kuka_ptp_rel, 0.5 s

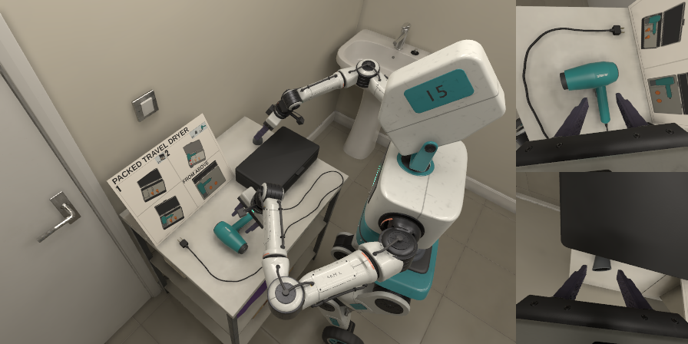R joints 102 38 -111 87 76 -60 60, 642 -227 75, 48 -3 -88, 7 100 0, 72. L joints 81 51 -83 114 65 -82 -45, 515 209 63, 39 0 -92, 87 -33 37, 66. Torso joints 314. Base. Camera 220 748 1106, 26 -57 -78, -90 -43 2

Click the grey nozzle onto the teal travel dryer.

R: PTP_REL {A1 -0.69, A2 -0.13, A3 0.00, A4 -0.79, A5 -0.06, A6 0.59, A7 -0.50}
L: PTP_REL {A1 -0.11, A2 -0.31, A3 -0.11, A4 -0.59, A5 0.03, A6 0.05, A7 -0.27}
